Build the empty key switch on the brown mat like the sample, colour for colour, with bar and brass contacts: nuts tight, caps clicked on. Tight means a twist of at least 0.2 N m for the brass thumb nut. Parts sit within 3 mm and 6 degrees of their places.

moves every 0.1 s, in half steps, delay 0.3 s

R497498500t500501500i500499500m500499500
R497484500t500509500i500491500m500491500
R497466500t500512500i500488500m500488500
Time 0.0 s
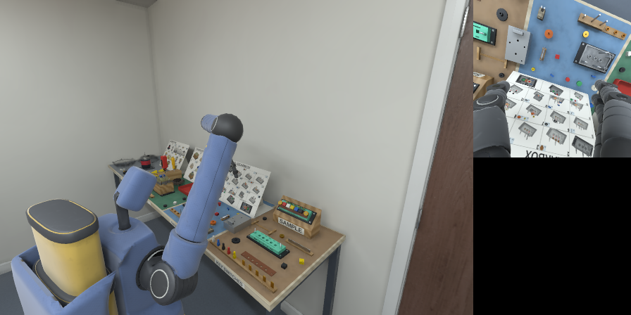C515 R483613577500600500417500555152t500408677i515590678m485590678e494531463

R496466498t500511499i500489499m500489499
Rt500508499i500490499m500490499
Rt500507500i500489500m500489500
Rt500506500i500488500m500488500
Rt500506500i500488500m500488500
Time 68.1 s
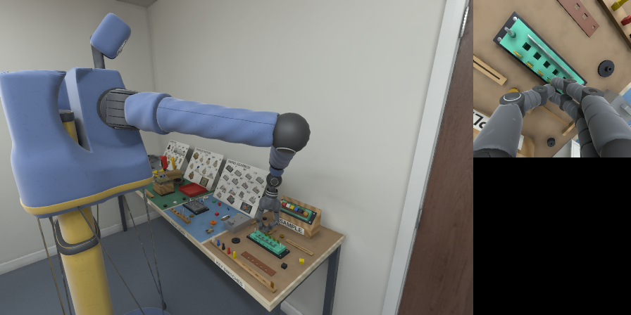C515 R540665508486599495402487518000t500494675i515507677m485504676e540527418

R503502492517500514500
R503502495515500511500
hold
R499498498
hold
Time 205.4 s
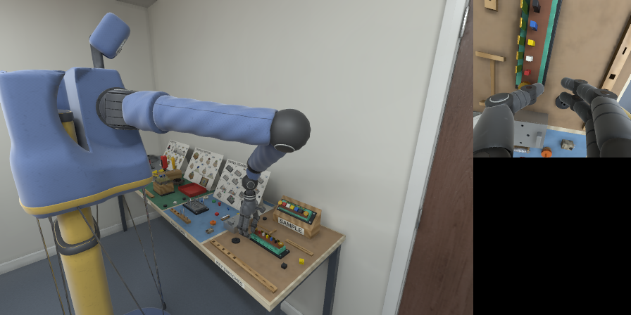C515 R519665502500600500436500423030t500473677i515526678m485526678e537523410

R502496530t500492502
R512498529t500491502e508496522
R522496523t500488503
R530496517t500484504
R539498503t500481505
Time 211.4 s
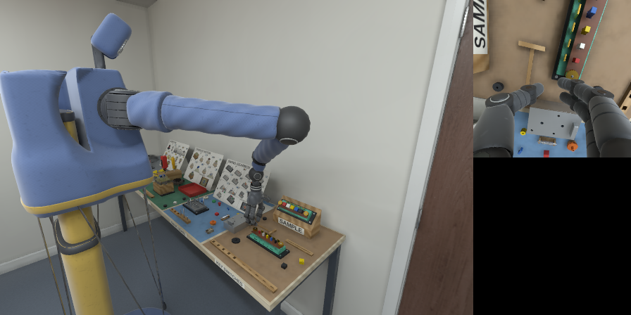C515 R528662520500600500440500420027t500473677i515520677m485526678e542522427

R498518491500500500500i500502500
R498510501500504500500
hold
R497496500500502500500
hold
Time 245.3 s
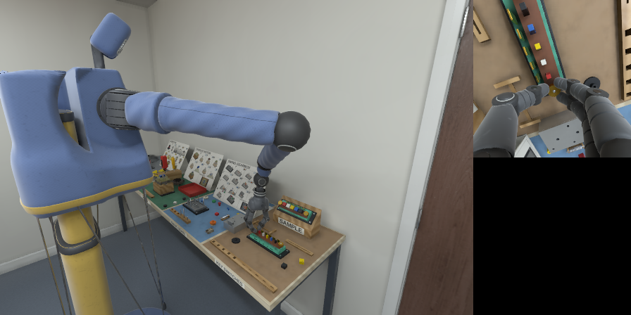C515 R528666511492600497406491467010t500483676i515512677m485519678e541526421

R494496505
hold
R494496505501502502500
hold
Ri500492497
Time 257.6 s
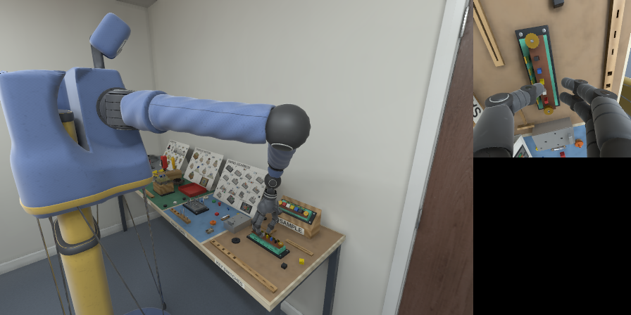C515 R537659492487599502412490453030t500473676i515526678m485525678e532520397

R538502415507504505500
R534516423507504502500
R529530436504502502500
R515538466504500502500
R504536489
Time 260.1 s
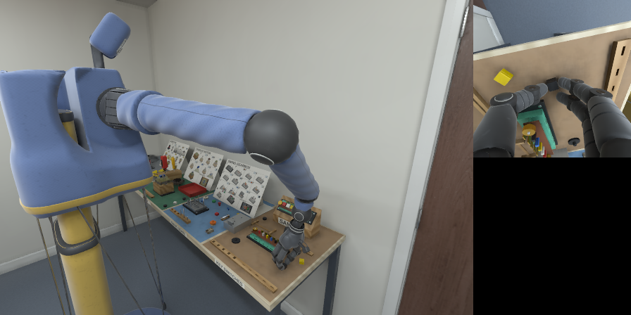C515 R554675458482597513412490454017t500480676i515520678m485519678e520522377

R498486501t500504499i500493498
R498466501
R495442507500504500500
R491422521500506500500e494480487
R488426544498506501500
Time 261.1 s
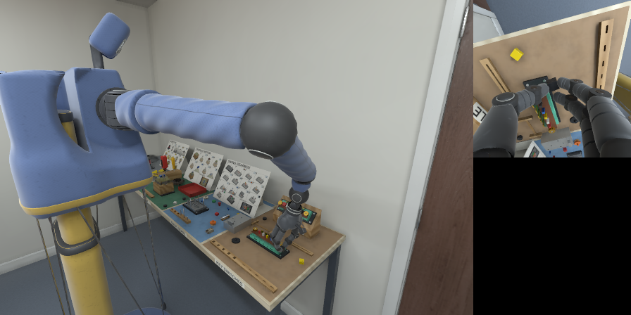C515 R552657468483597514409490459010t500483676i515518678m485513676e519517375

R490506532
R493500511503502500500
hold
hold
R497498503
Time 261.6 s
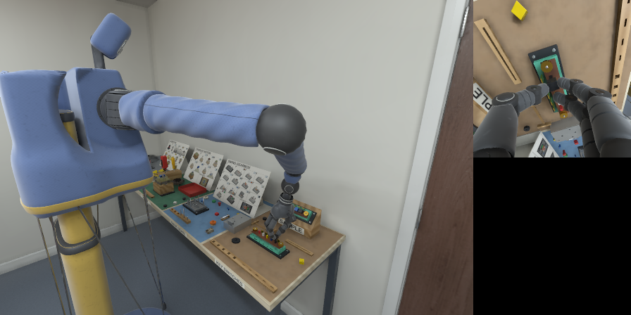C515 R549658487483598514407489464010t500483676i515518678m485513676e527519387

R497498503
R497498500
R499502498497506500500
R500506497497510500500
R502506499498508501500
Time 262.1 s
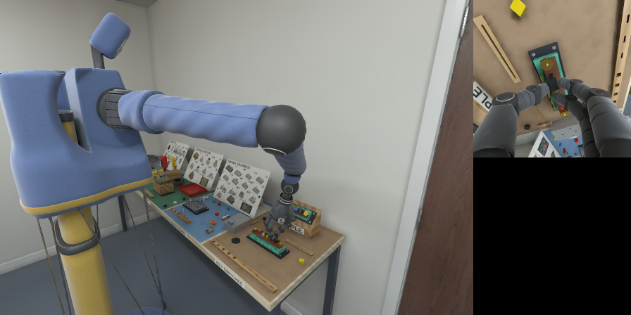C515 R549658488483597515407489464010t500483676i515518678m485513676e527520387

R500504500
R496502501
R496504501
R497504500
R497504500
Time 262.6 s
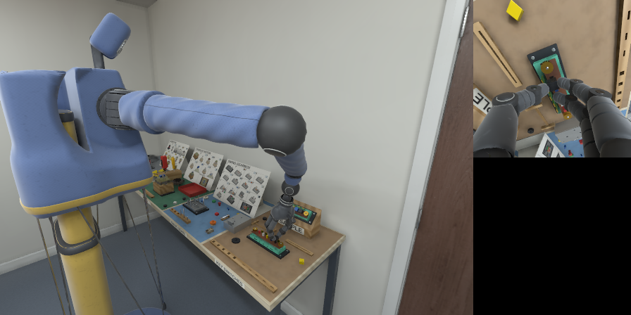C515 R550660488483597515406488469010t500483676i515518678m485513676e527520388

R497502500
R497502500
hold
hold
R497498500
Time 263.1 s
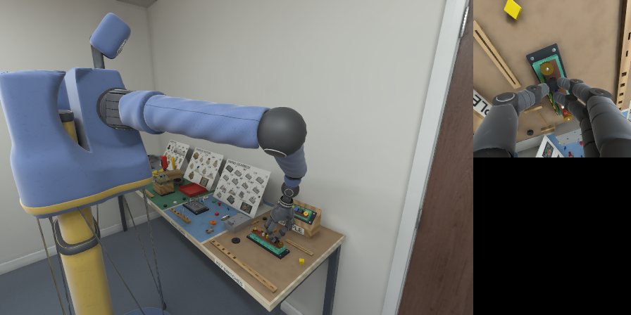C515 R550662488483597515406488469010t500483676i515518678m485513676e528521389

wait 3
Rt500502499i500496499
Rt500499500i500499500
Rt500498500i500501500m500502500
Rt500497500i500503500m500503500
Rt500497500i500504500m500505500
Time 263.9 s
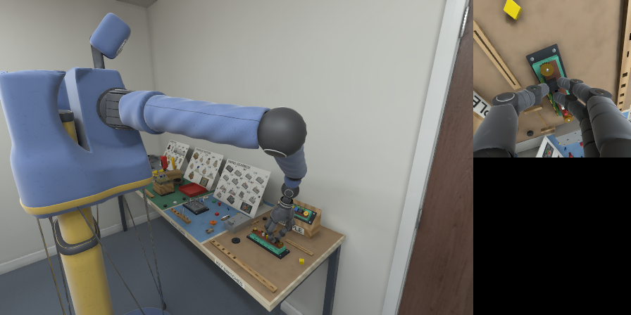C515 R550663488483597515406488469010t500483676i515518678m485513676e528521389

Rt500493500i500507500m500509501
Ri500505499m500509501
Rm500507501
Ri500501500m500504501
Rt500499500
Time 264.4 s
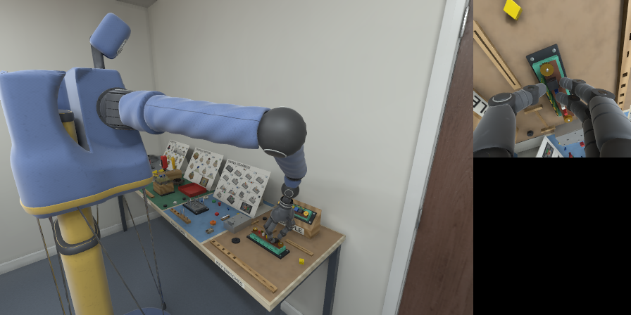C515 R550663488483597515406488469023t500476676i515524678m485520677e528521389

hold
Rm500501500
R496482501
R496458501499504498500e495484491
R489438512499516498500
R476428534499528498500
R459440556499538498500
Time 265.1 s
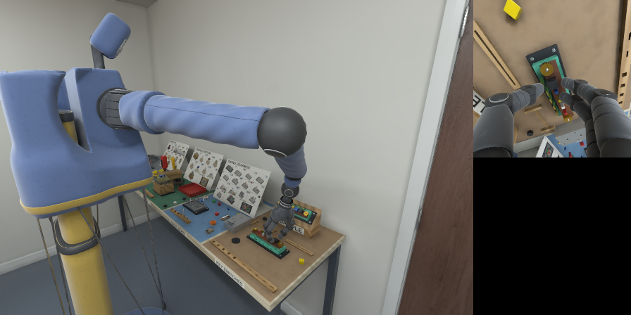C515 R550661488483597515406488469030t500473676i515526678m485525678e527521388

R449466578499542498500
R442490589498540501500e529502549
R440496593498540501500
R441494590499542498500
R438496587499542498500
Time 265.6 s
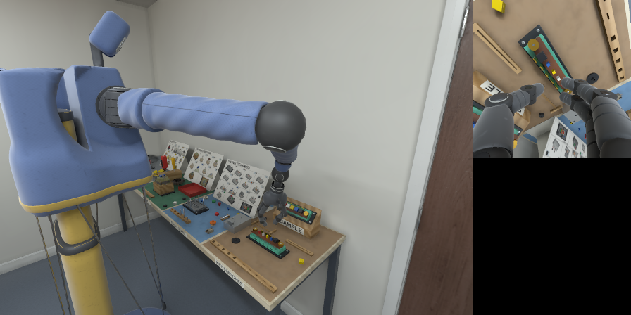C515 R542647499489598518401490497030t500473676i515526678m485525678e527518388

R436498589500540500500e532516580
R436498592498540501500e535510594
R438496590498542501500
R441498590497542500500
R439498589499542498500
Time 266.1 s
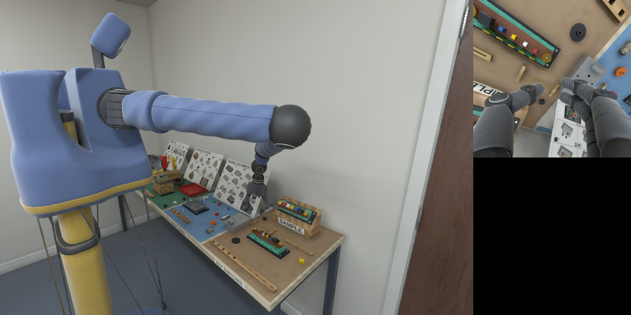C515 R524647527498598519409490539030t500473676i515526678m485525678e539521415

R439496589500542500500e518514616
R438496590498542501500e514514625
R441496590498540501500e507512628
R439498592498542501500
R441496590497542500500
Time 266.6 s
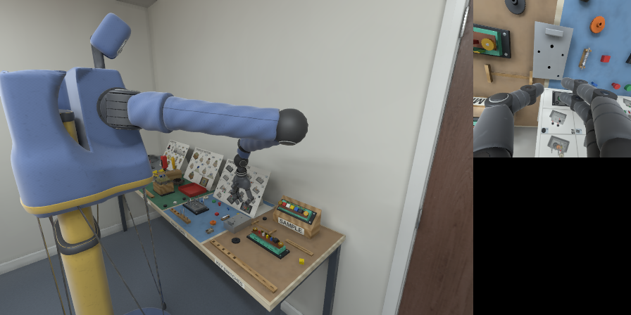C515 R510647549504598517429491570030t500473676i515526678m485525678e545525441

R438498590499542498500
R439498589500540500500e477512627
R438498590498542501500e473510626
R439496592498542501500e467492628
R439498589500542500500e460470632
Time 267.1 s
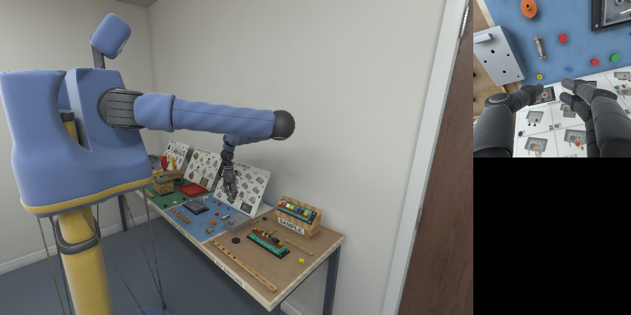C515 R494647574509599512461492592030t500473676i515526678m485525678e544529479

R439496592500542500500e454452631
R439496592500542503500e443448630
R441494590500540503500e440458617
R441496590501540502500e437490604
R442498589500542500500
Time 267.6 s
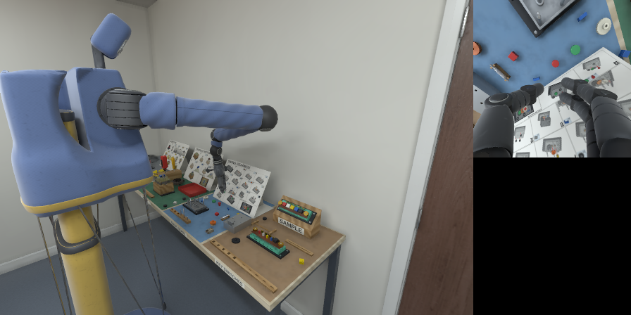C515 R478647599512599507501493600030t500473676i515526678m485525678e533524517

R439498589501542502500e434508588
R442498589501540502500e428488588
R444504588501540502500e427504581
R447520580501538502500e433536566
R459532559503534500500e444546551
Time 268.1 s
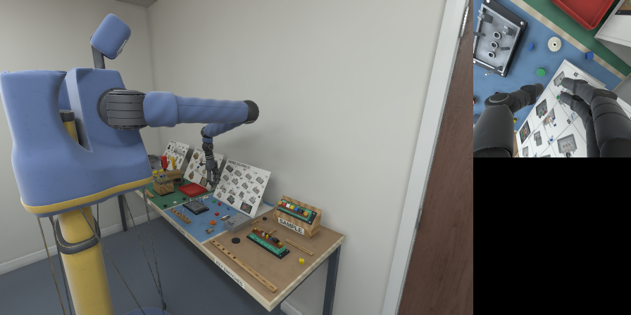C515 R462647625512599501540494591030t500473676i515526678m485525678e515519547

R476540534503526500500e465552527
R491534511503516500500e487552506
R498512501e500530494
Re502512496
hold
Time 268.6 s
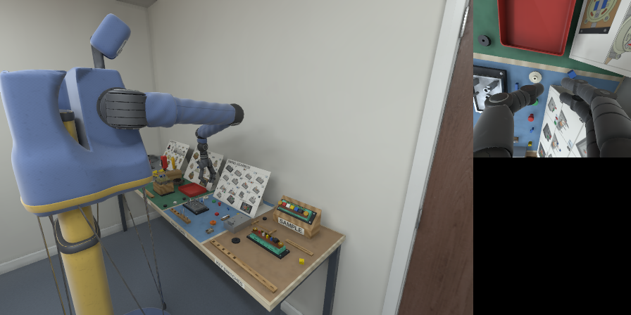C515 R450654643510599497568495573030t500473676i515526678m485525678e498527563

hold
hold
R515516511500496500500
R534534524500492500500
R543544535501490502500
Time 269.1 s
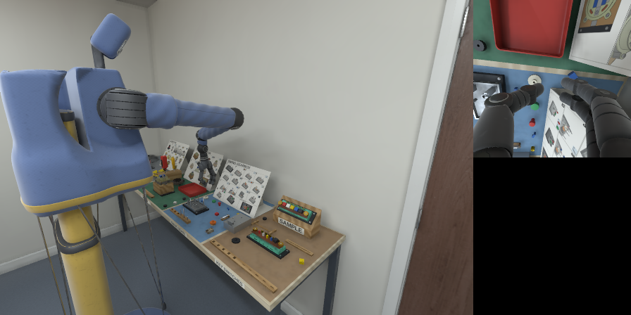C515 R450656643510599498570494571030t500473676i515526678m485525678e498530563

R544546539501488502500e485524507
R536538533501490502500e484518511
R525526523503494500500
R512512511502496499500
hold
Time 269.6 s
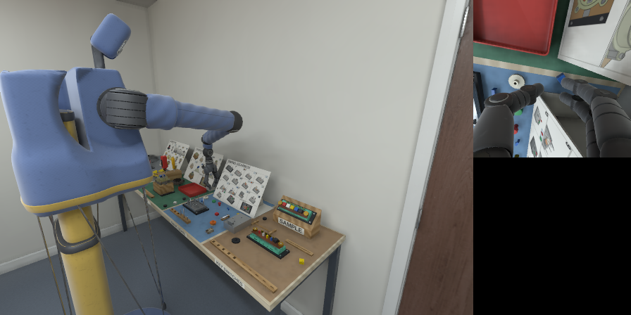C515 R459665650509600499565495576030t500473676i515526678m485525678e496535564

R497498500
hold
hold
hold
R496498498
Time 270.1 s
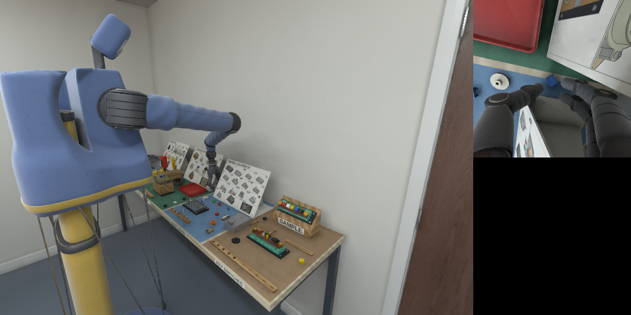C515 R463669654509600499562495578030t500473676i515526678m485525678e494536565

hold
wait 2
R499512498
R497524500500502500500
R497524500
R498516501
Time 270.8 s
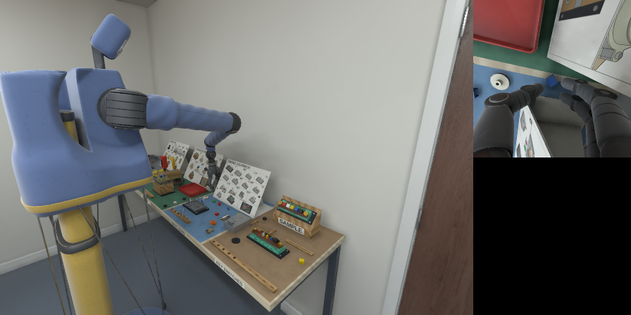C515 R462670654509600500562494578030t500473676i515526678m485525678e494536565

R497508500
hold
hold
Rt500503501i500495500m500496500
Rt500511501i500488500m500488500
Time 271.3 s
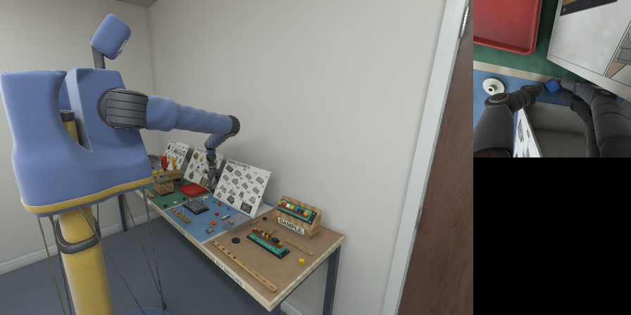C515 R462675654509600499563495578030t500473676i515526678m485525678e493540565

hold
Rt500503499i500497499m500497499
Rt500505498i500495498m500497499
Rt500506496i500494497m500497498
Rt500506498
R497490500i500493498
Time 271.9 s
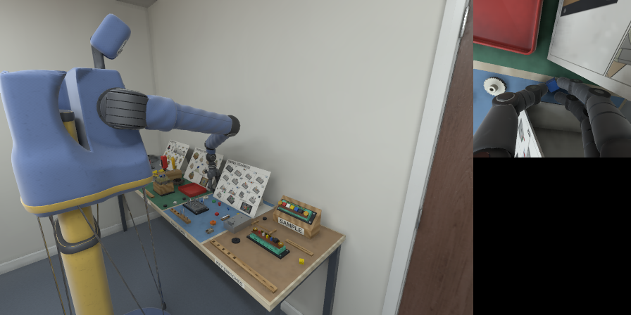C515 R462675653509600499563495578013t500481677i515518679m485516678e493540565

R497480500m500499500
R495472497
R491464492e507476499
R476452481
R460446466
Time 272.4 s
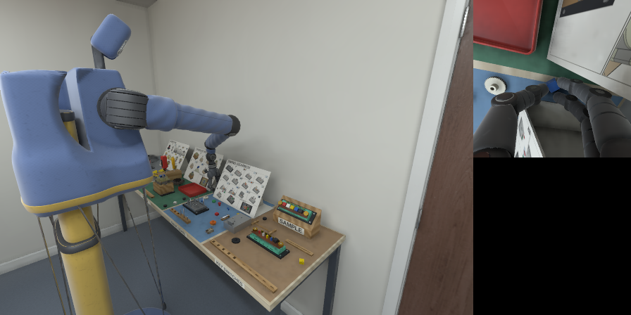C515 R462673654509600499563495578011t500482676i515518678m485513676e493539565

R448446455
R447446451498498501500
R479444444498484501500e533458477
R519442439498468501500e551446459
R544460425498462501500e566462436
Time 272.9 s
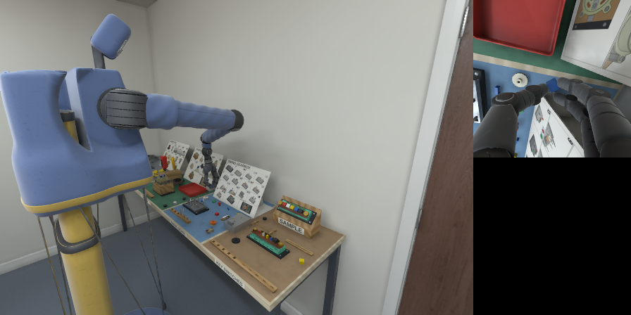C515 R455661647510600500563494578010t500482676i515518678m485513676e499532562

R555486413498460501500e570476425
R558498405498460501500e570478416
R557498407498460501500e566480414
R555496408497460500500e562478413
R553500408497460500500e558480411
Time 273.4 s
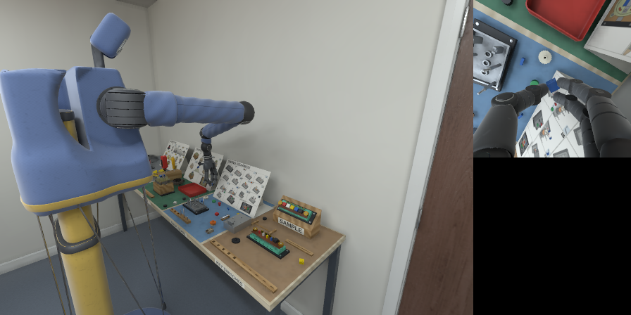C515 R460650628509600503539494592010t500482676i515518678m485513676e514521548

R557496409500460500500
R555498408498460501500
R555496408498460501500e548478399
R555498408497460500500
R555498408499462498500
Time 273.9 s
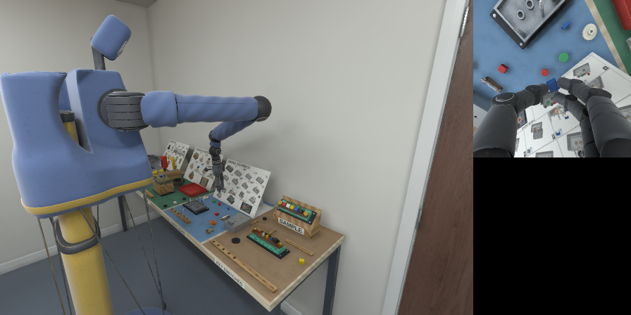C515 R476650602507600506501494600010t500482676i515518678m485513676e531515523

R555498408500462500500e534484386
R555496408498460501500e529480383
R555498408498460501500e523484383
R557500407500460500500e518488379
R555496411500460500500e512486382
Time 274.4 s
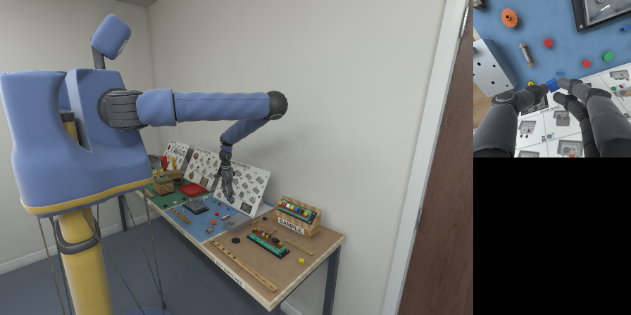C515 R492650576505600508464494593010t500482676i515518678m485513676e542509494

R554498409499460498500e506490384
R555498408499460498500e500492384
R555496408500460500500e495492383
R554496409498460501500e492486389
R555498411499462498500i500492497e487496393
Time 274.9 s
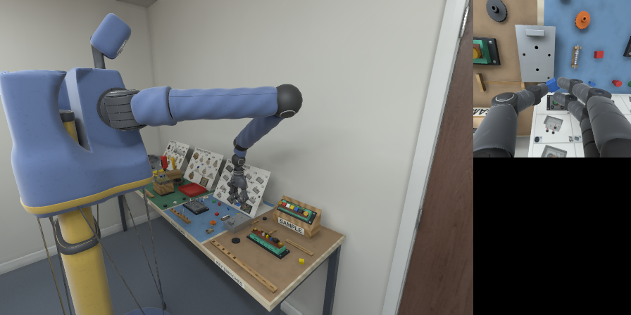C515 R509650551501600509431494572010t500482676i515518678m485513676e546505461

R552500413499462498500e481524379
R552498410500462500500e472546366
R555496411500462500500e466552371
R555498408499460498500e466534392
R555500408499460498500
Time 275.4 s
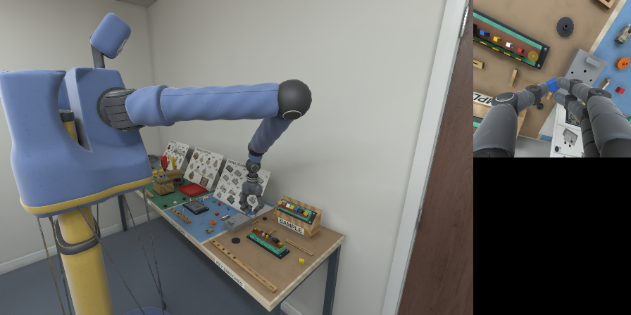C515 R524650525498600509409494542010t500482676i515518678m485513676e543504429

R553506418499462498500
R546520424499462498500
R531534447499470498500e483528467
R513540475499480498500
R503526492499488498500
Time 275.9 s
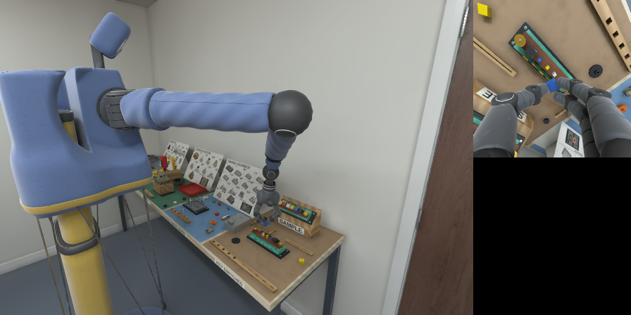C515 R540651500494600508400494506010t500482676i515518678m485513676e534511400

R500506500
hold
hold
hold
hold
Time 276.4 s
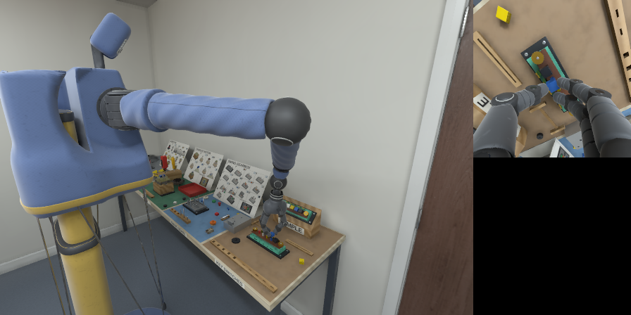C515 R545659493493600506401494488010t500482676i515518678m485513676e532516397

hold
R497496503
hold
hold
hold
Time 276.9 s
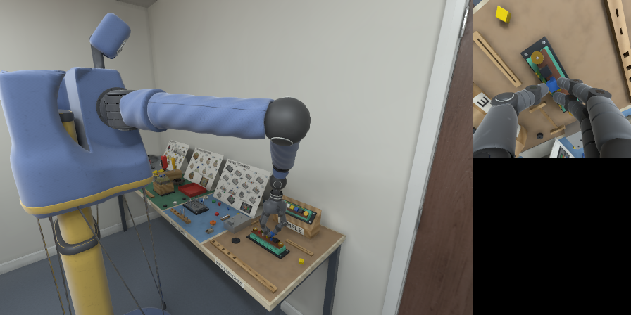C515 R545659493494600506401494489010t500482676i515518678m485513676e532516397

R499500498498494504500
R499504498494488508500
R500506500
R498504501
R496504498500498500500
R496504498
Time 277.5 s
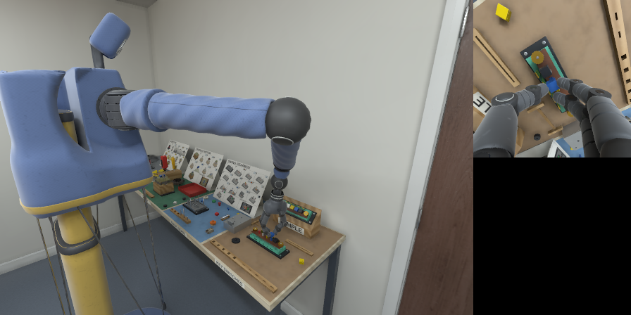C515 R545659493490599504402491484010t500482676i515518678m485513676e533516400

R497506500
R497506500
hold
hold
hold
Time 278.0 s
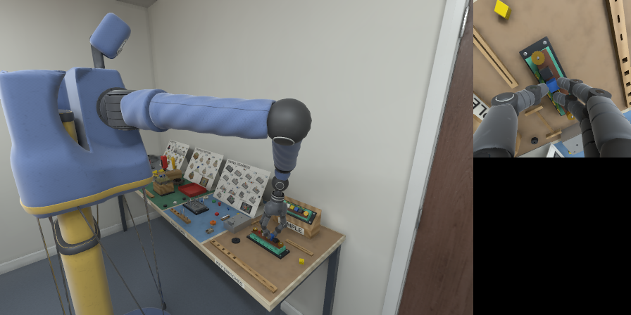C515 R545662493490599503402490483010t500482676i515518678m485513676e534516401

R497498500
hold
hold
R497498500
hold
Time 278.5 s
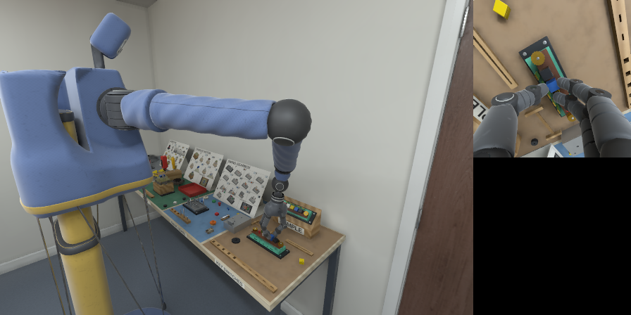C515 R545662493490599503402490483010t500482676i515518678m485513676e534517401

hold
R497496500
hold
Rt500502500i500496499
Rt500499500i500499500
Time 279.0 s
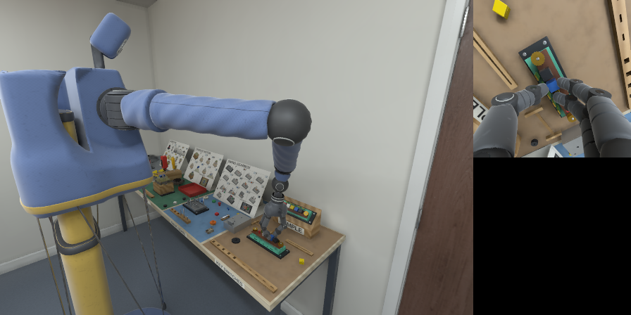C515 R545663492490599503402490483010t500482676i515518678m485513676e534517401

Rt500499500i500502500m500502500
Rt500498500i500503500m500503500
Rt500497499i500504499m500505500
Rt500493500i500506500m500509501
Rt500494500m500509501
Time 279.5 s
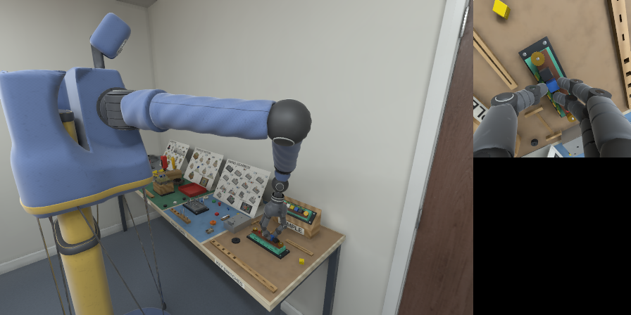C515 R545663492490599503402490483013t500480677i515519678m485513676e534517401

Rm500507501
Rm500504501
hold
hold
R497496500m500501500
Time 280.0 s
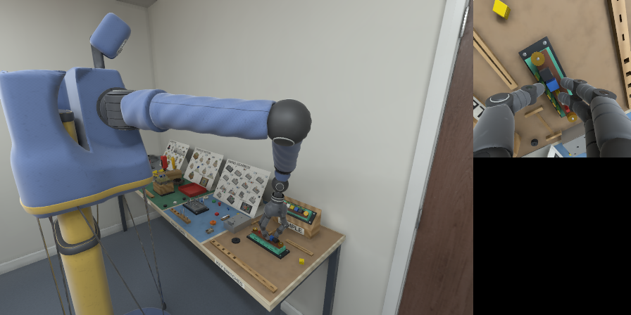C515 R545663492490599503402490483028t500474676i515525678m485523677e534517401

R500490497
R508478491500498500500
R523476475503486500500
R543484455507470502500e485492468
R556492442508458503500e485490470
R563496435508452503500
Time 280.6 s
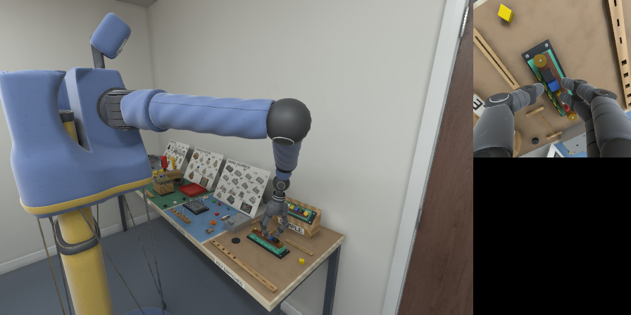C515 R547660491489599503402490480029t500473676i515525678m485525678e534516400

R564498437510450505500e487510479
R564500437508450506500
R559508439507452505500
R551522451507456505500
R531534466504466505500
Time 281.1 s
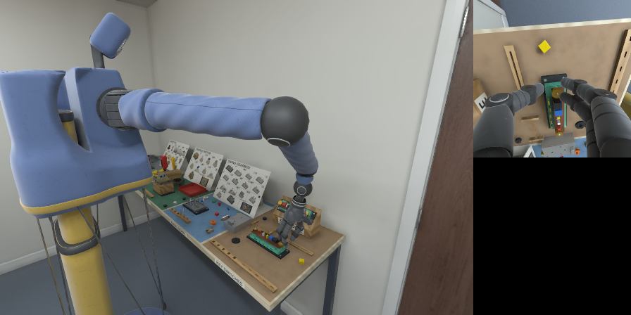C515 R564659474483598506420489442029t500473676i515525678m485525678e529515392

R513538484501482502500
R500528497
hold
R496498501499500498500
hold
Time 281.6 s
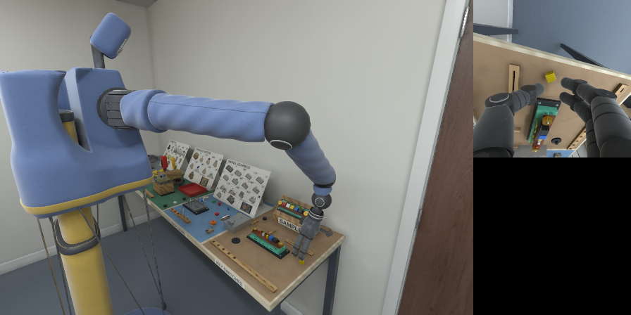C515 R574668465477597504441489420029t500473676i515525678m485525678e532518396

hold
hold
R497496500
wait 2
R498510501
R498524501
